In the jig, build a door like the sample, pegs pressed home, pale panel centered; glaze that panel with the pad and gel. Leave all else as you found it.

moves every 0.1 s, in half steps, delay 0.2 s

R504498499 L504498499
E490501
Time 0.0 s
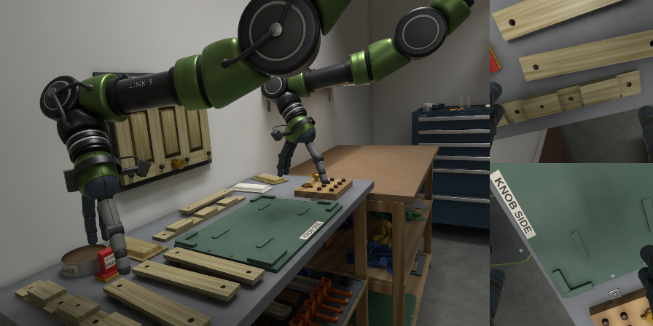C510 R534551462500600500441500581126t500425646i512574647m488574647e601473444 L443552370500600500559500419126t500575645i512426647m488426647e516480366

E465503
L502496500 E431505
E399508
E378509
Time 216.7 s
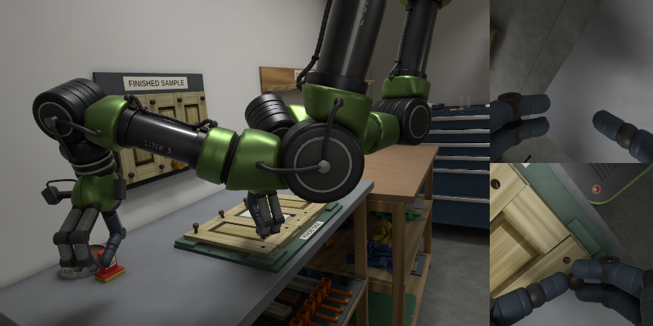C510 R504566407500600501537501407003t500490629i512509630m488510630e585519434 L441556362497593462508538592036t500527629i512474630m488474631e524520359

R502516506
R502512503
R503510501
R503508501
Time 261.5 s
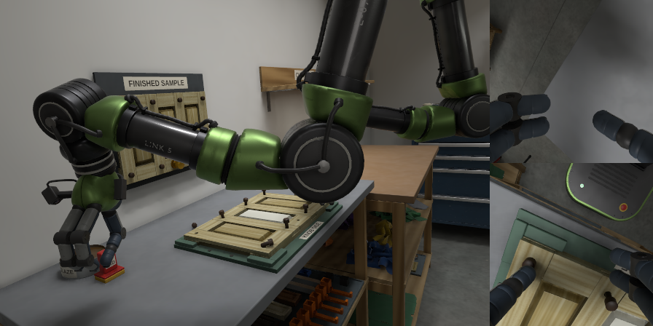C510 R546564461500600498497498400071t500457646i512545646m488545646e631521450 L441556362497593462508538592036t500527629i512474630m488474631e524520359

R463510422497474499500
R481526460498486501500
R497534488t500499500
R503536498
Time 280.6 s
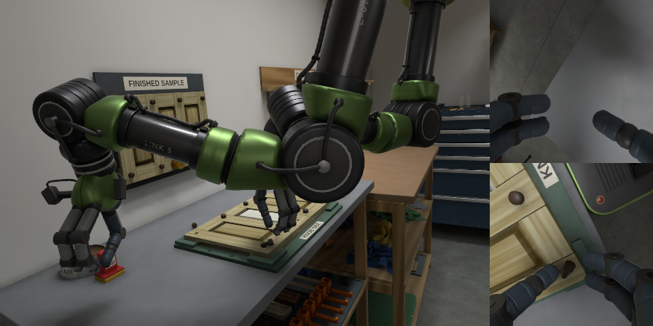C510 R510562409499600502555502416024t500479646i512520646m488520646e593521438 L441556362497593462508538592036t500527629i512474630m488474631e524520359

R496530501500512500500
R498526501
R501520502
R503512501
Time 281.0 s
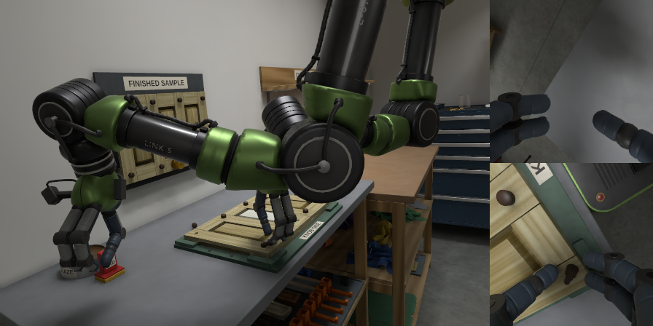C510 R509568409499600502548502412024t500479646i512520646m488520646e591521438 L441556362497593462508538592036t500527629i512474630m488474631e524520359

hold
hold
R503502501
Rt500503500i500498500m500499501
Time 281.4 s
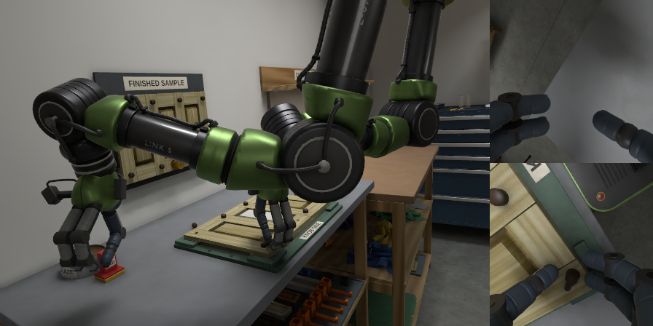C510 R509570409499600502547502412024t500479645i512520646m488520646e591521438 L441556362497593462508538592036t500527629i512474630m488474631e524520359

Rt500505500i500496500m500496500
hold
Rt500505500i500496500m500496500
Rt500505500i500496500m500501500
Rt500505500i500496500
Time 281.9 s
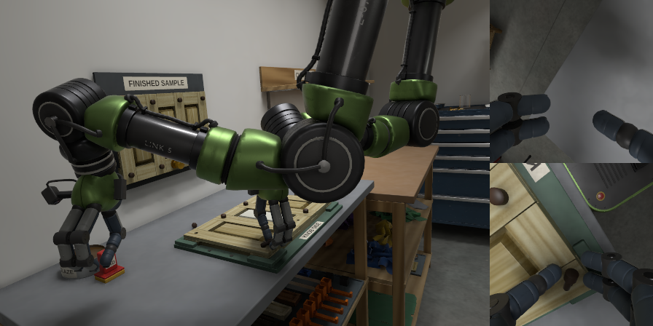C510 R509570409499600502547502412017t500483645i512517646m488518646e591521438 L441556362497593462508538592036t500527629i512474630m488474631e524520359

Rt500505500i500496500
Rt500505500i500496500
Rt500505500i500496500
Rt500505500i500496500
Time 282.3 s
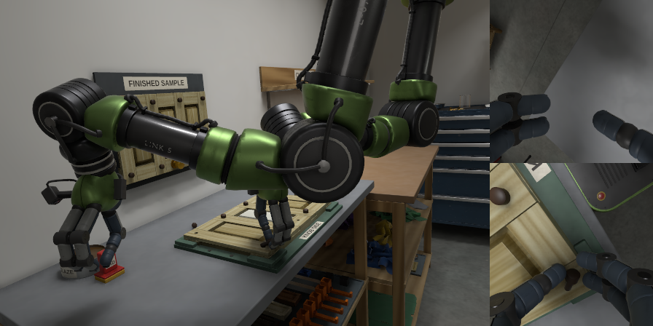C510 R509570409499600502547502412011t500487646i512512646m488518646e591521438 L441556362497593462508538592036t500527629i512474630m488474631e524520359

Rt500505500i500496500
Rt500505500i500496500
Rt500502499i500498500
Rt500503498i500499499m500497499
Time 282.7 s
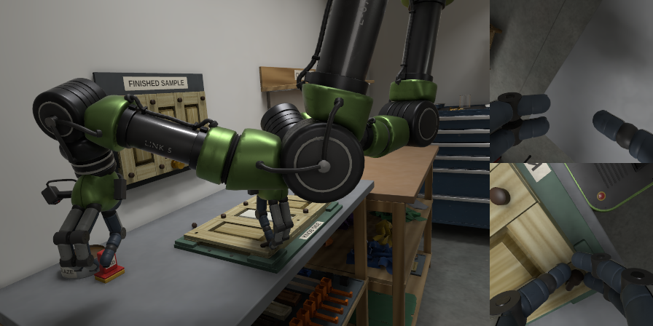C510 R509570409499600502547502412005t500491646i512508646m488519646e591521438 L441556362497593462508538592036t500527629i512474630m488474631e524520359

Rt500505498i500498499m500495499
Rt500504498
hold
hold
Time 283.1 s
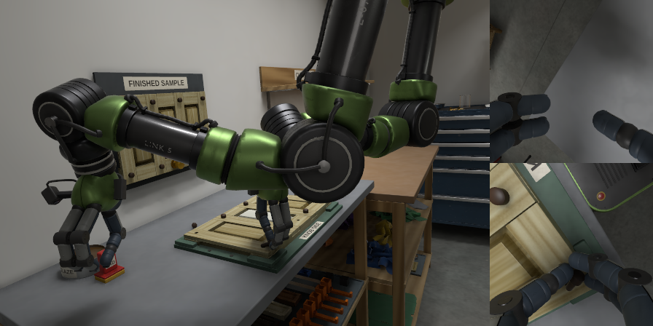C510 R509570409499600502547502412001t500494645i512506646m488519646e591521438 L441556362497593462508538592036t500527629i512474630m488474631e524520359

hold
hold
R504498502
R504496502
R503494501
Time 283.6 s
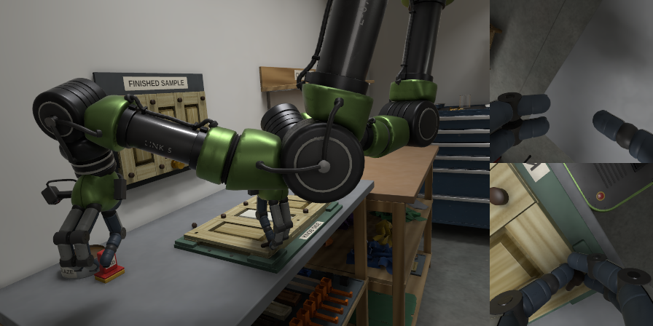C510 R509570409499600502547502412001t500494645i512505646m488519646e591521438 L441556362497593462508538592036t500527629i512474630m488474631e524520359

R504488499
R504482499
R503474501t500503499m500494498
R503468501
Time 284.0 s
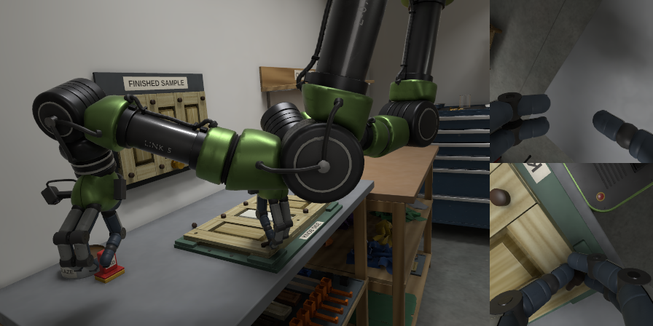C510 R509569409499600502547502412001t500494645i512505646m488519647e591521438 L441556362497593462508538592036t500527629i512474630m488474631e524520359

R501472502
R503484501
R503494501
hold
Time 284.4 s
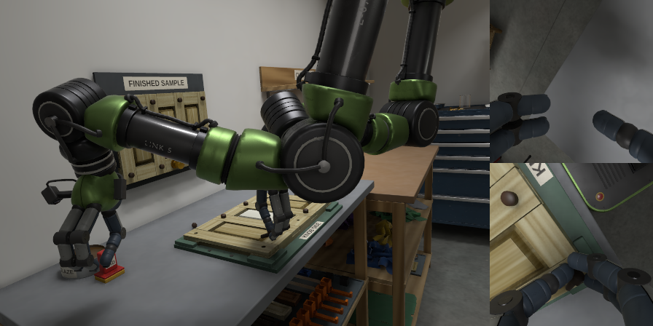C510 R509564409499600502547502412001t500494645i512505646m488519646e591521437 L441556362497593462508538592036t500527629i512474630m488474631e524520359

hold
R510488479490508492500
R518478455476514482500
R530476418458518473500
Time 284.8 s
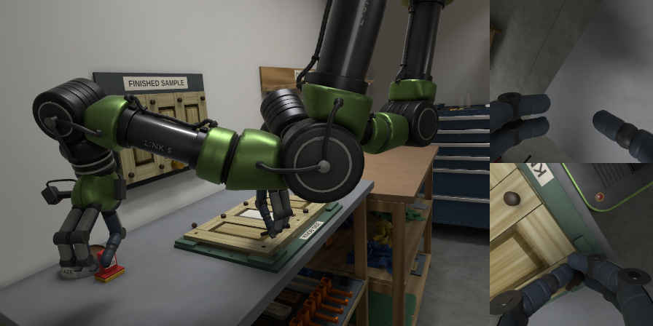C510 R509564409499600502547502412001t500494645i512505646m488519646e591521437 L441556362497593462508538592036t500527629i512474630m488474631e524520359

R537482392445518467500
R542486372435516466500
R538482365430514467500
R510472374431524468500
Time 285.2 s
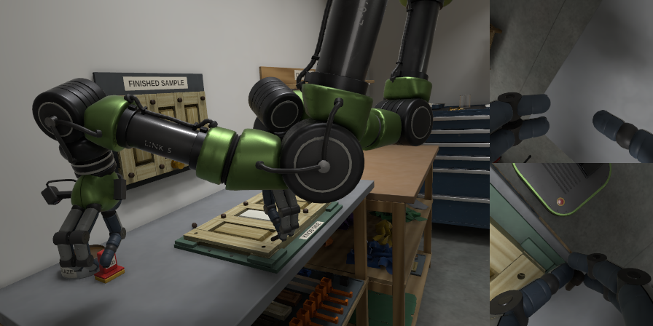C510 R515560391516594471534467412001t500494645i512505646m488519646e585519434 L441556362497593462508538592036t500527629i512474630m488474631e524520359

R471462394439536469500
R427464440454550470500
R398474483470558472500
R388484523481564474500
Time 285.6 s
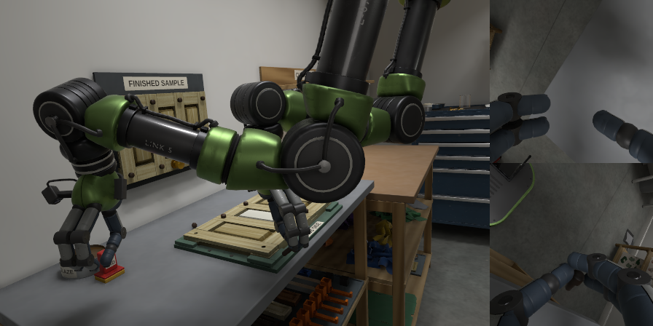C510 R515555372523576439514436425001t500494645i512505646m488519646e580518433 L441556362497593462508538592036t500527629i512474630m488474631e524520359

R395490548483566478500
R412496570484566479500
R429500585484566479500
R451506597484566479500
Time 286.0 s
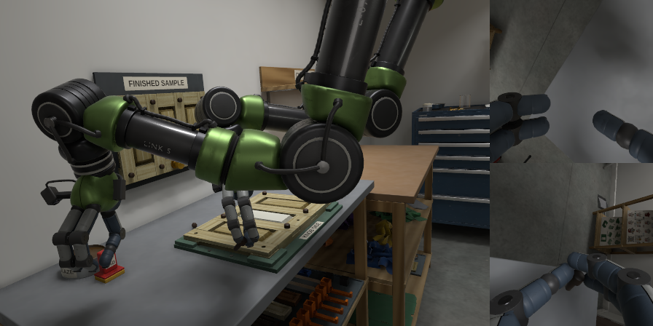C510 R493552377505563423472427438001t500494645i512505646m488519646e568513435 L441556362497593462508538592036t500527629i512474630m488474631e524520359

R472510600482568480500
R499514597482568480500
R523518590483568478500
R546520577479566475500
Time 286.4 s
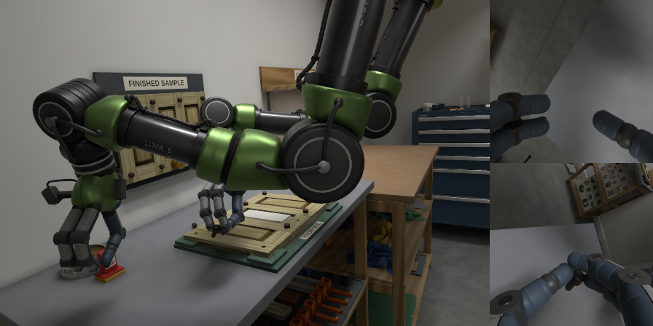C510 R486554393480556420442427464001t500494645i512505646m488519646e572516444 L441556362497593462508538592036t500527629i512474630m488474631e524520359

R561522560478566474500
R573524538474566472500
R577526519473562470500
R569534503474548472500
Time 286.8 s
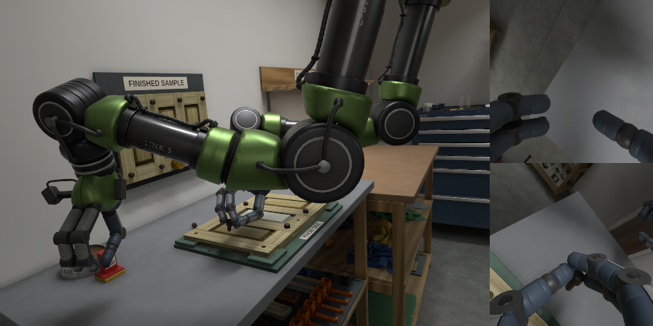C510 R492557404459552425425434495001t500494645i512505646m488519646e586520448 L441556362497593462508538592036t500527629i512474630m488474631e524520359

R555538493479532475500
R533528492486518483500
hold
R504504499
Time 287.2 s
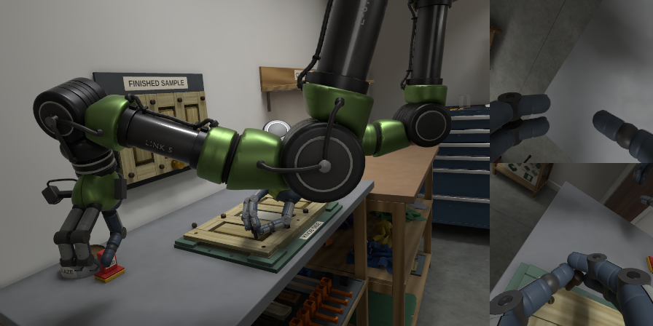C510 R503563405447549431418449526001t500494645i512505646m488519646e604523449 L441556362497593462508538592036t500527629i512474630m488474631e524520358

hold
hold
R513502508502498503500
R522506515501498504500
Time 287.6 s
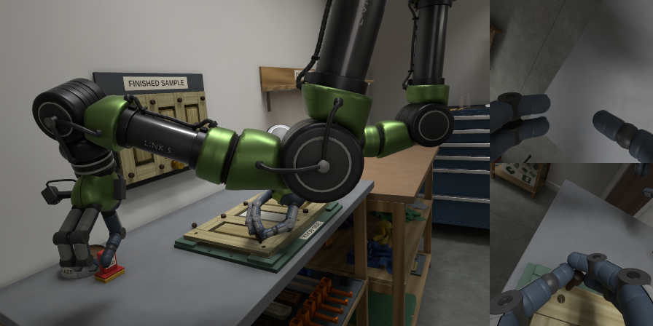C510 R504564405447549431417452529001t500494645i512505646m488519646e606523449 L441556362497593462508538592036t500527629i512474630m488474631e524520359

R519508514501498504500
R509508506
R500508500501500502500
R499510498
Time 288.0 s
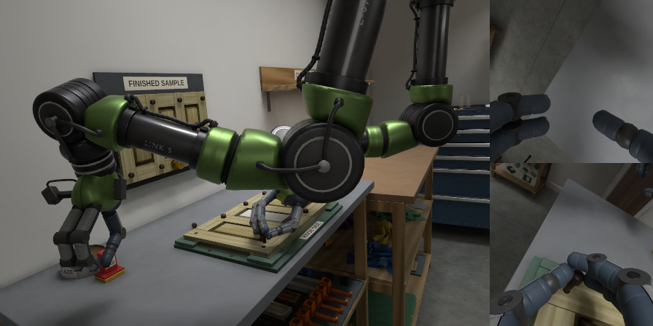C510 R506565407447548431418450528001t500494645i512505646m488519646e608523449 L441556362497593462508538592036t500527629i512474630m488474631e524520359

R499506498
R500506500
R500504500
R503506501
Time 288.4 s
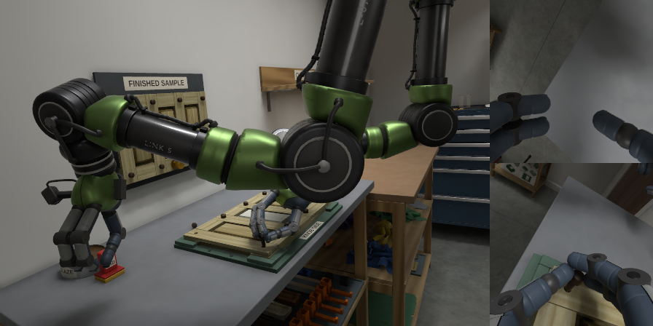C510 R506567407446548431418449528001t500494645i512505646m488519646e608523449 L441556362497593462508538592036t500527629i512474630m488474631e524520359

hold
R503502501
hold
hold
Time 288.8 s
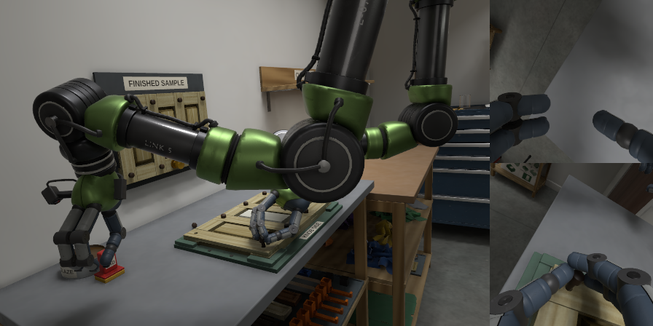C510 R506568407447548431418449528001t500494645i512505646m488519646e607523449 L441556362497593462508538592036t500527629i512474630m488474631e524520359

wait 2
Rt500502500
R504500502
Rm500495499
R505500504t500503499m500499501
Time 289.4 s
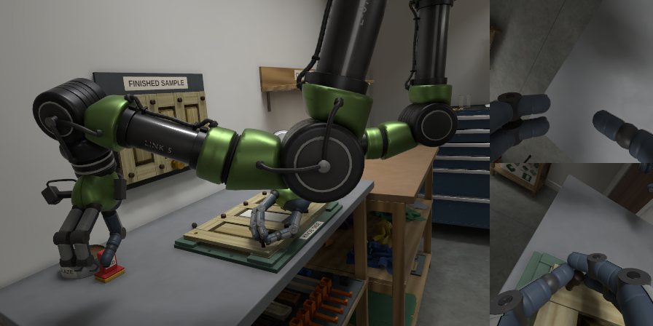C510 R506568407446549431418449528001t500493645i512505646m488518646e607523449 L441556362497593462508538592036t500527629i512474630m488474631e524520359

Rm500500501
R504500502t500503499i500499500
R504500502i500498500
hold
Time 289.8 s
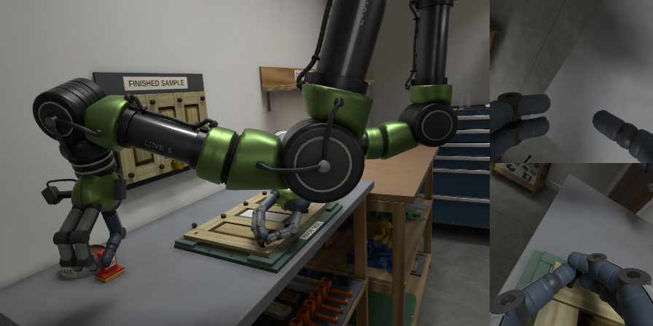C510 R506568407446548431418449528000t500496645i512505646m488515646e608523449 L441556362497593462508538592036t500527629i512474630m488474631e524520359

Rt500502499m500499500
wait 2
Rt500499500i500500499m500501500
Rt500491501i500507500m500504500
Rt500484501i500514501m500507501
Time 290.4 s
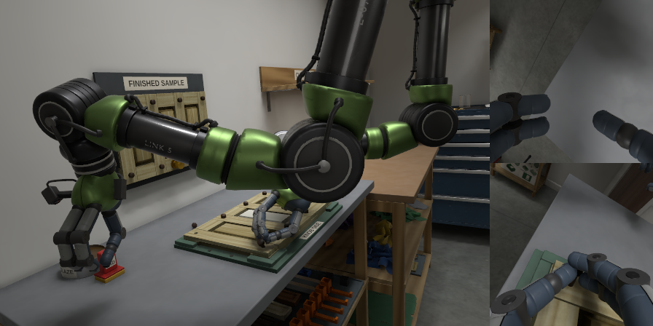C510 R506568407446549431418449528000t500496645i512506646m488514646e608523449 L441556362497593462508538592036t500527629i512474630m488474631e524520359

Rt500484501i500514501
Rt500489500i500510500
Rm500502500
hold
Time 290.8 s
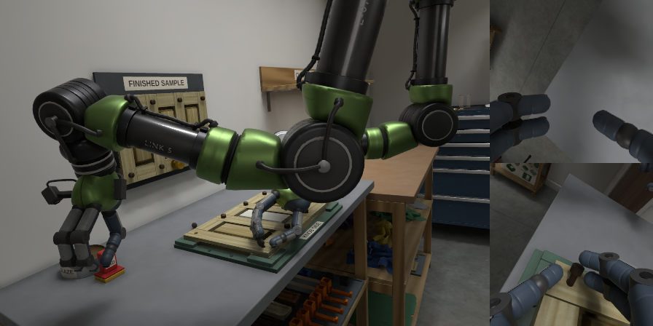C510 R506568407446549431418449528020t500481646i512518647m488520647e608523449 L441556362497593462508538592036t500527629i512474630m488474631e524520359

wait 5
R505494504
R508486509
R512480511
R513478513
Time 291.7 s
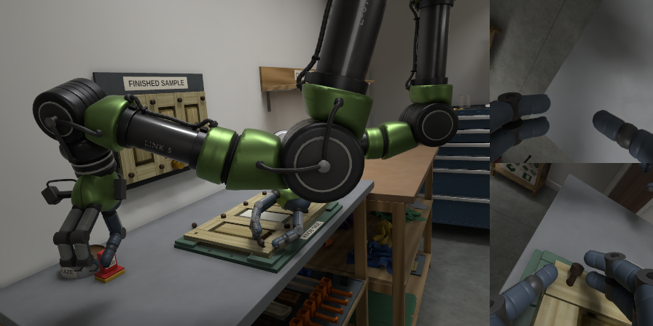C510 R506568408446548431418449528026t500478645i512521646m488521647e608523449 L441556362497593462508538592036t500527629i512474630m488474631e524520359

R513478513
R512480514
R508484509
hold
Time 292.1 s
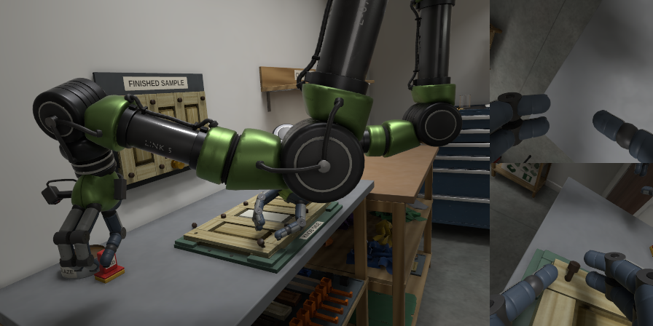C510 R508564410446549431418449528026t500478645i512521646m488521647e610523449 L441556362497593462508538592036t500527629i512474630m488474631e524520359

hold
R503498501
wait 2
R503492501507510496500
R503480498518526491500
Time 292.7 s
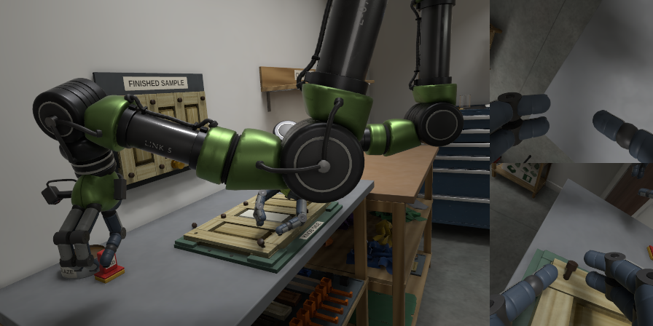C510 R509563411446549431418449528026t500478645i512521646m488521647e611523448 L441556362497593462508538592036t500527629i512474630m488474631e524520359

R504478495532548479500
R503484491547568469500
R503492491552580459500
R501494490555586452500
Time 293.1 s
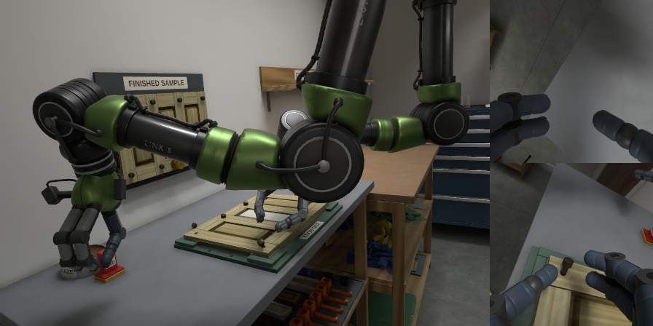C510 R509560411440561448420452536026t500478645i512521646m488521647e614523449 L441556362497593462508538592036t500527629i512474630m488474631e524520359

R499496491551588447500
R495498492548586445500
R497500495539574450500
R498498497529558457500
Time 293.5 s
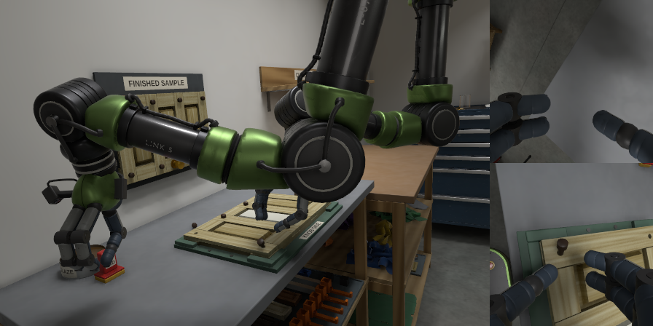C510 R509560410449586502432458560026t500478645i512521646m488521647e608523448 L441556362497593462508538592036t500527629i512474630m488474631e524520359

R502498499517536472500
hold
hold
hold
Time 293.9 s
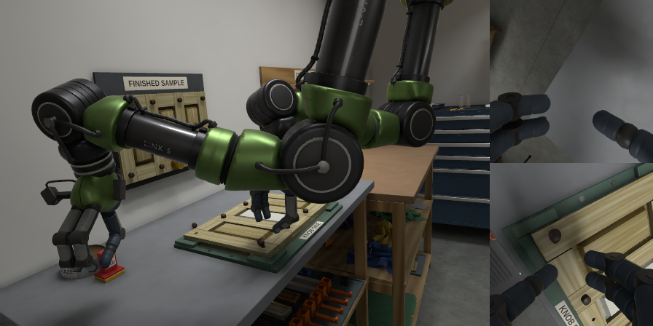C510 R508561410476592530444461574026t500478645i512521646m488521647e590521440 L441556362497593462508538592036t500527629i512474630m488474631e524520359

R503498501500500500500
hold
hold
R503500501504500502500
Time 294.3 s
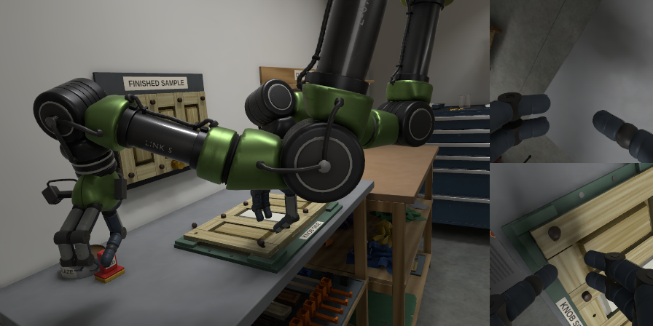C510 R509561410477592531444462574026t500478645i512521646m488521647e589521440 L441556362497593462508538592036t500527629i512474630m488474631e524520359

R504500499506500506500
R504500499506500506500
hold
hold
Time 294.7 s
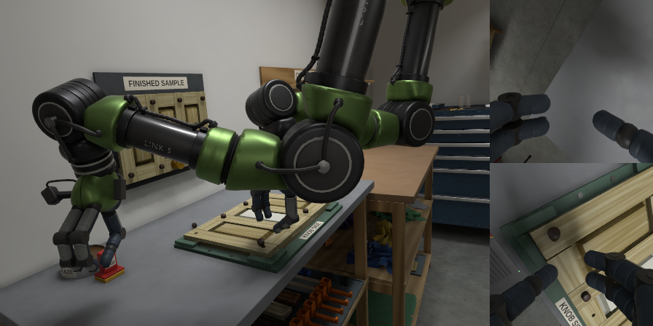C510 R509561410475591533445458573026t500478645i512521646m488521647e590521440 L441556362497593462508538592036t500527629i512474630m488474631e524520359

hold
R503494501 L503494501
R503482501e500484500 L503482501e498484501
R503466501e500466500 L503464501e498466501
R503448501e499450498 L503448501e498450501
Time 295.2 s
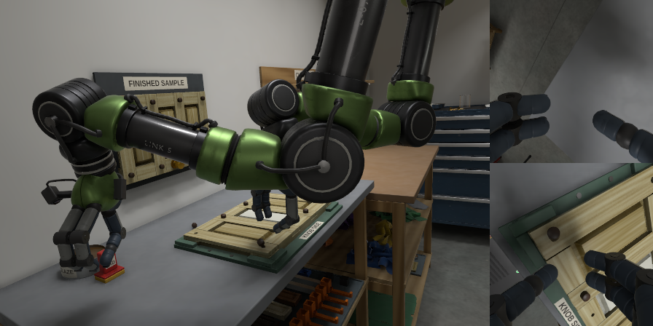C510 R509560410475591534445458572026t500478645i512521646m488521647e590521440 L441556362497593462508538592036t500527629i512474630m488474631e524520359

R503438501e497446499 L503436501e496446501
R503436501e496446498 L503434501e496446501
R503442501e497448499 L503440501e496448501
R503448501e499448498 L503448501e498448501
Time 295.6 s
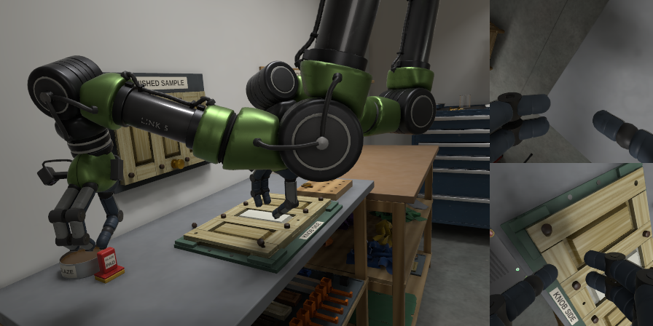C510 R509551410475591534445458572026t500478645i512521646m488521647e590514440 L441546362497593462508538592036t500527629i512474630m488474631e524513359

R503448501e500448500 L503448501e498448501
R503448501e500448500 L503448501e500448500
R503446501e499448498 L503446501e498448501
R503448501e500448500 L503448501e498448501
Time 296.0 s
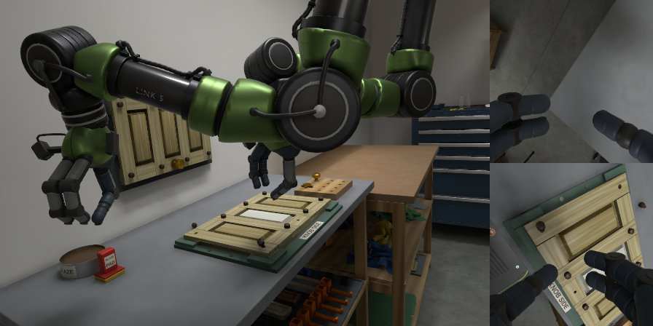C510 R509541410475591534445458572026t500478645i512521646m488521647e590503440 L441536362497593462508538592036t500527629i512474630m488474631e524502359

R503450501e500448500 L503450501e500448500
R503458501e501448502 L503458501e502448499
R503472501e501460502 L503472501e503460501
hold
